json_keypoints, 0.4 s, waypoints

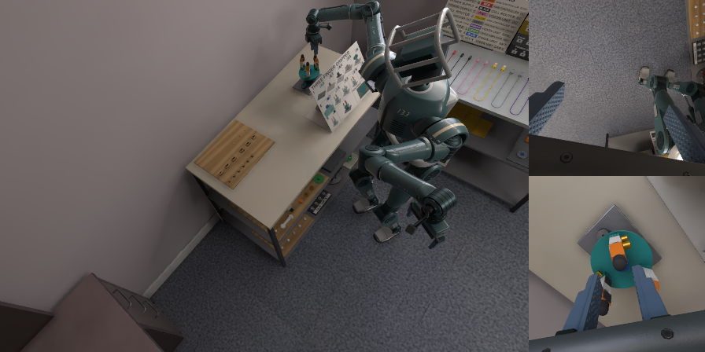R 127 -720 236, 0 0 -100, 2 100 0, 34. L 314 475 461, 0 0 -100, 0 -100 0, 110. Base. Camera 779 719 1548, -6 -52 -85, -92 36 -15
{"right": {"points": [127.5, -720.6, 356.5, 126.7, -747.4, 236.4, 128.0, -693.0, 236.6]}, "left": {"points": [313.8, 474.9, 581.1, 313.8, 409.9, 461.1, 313.8, 539.9, 461.1]}, "base": [0.0, 0.0, 0.000]}

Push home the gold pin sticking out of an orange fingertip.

{"right": {"points": [124.4, -721.1, 349.3, 126.5, -748.5, 229.4, 123.6, -694.2, 229.3]}, "left": {"points": [313.7, 474.9, 581.1, 313.7, 409.9, 461.0, 313.7, 539.9, 461.1]}, "base": [-0.1, 0.0, 0.000]}
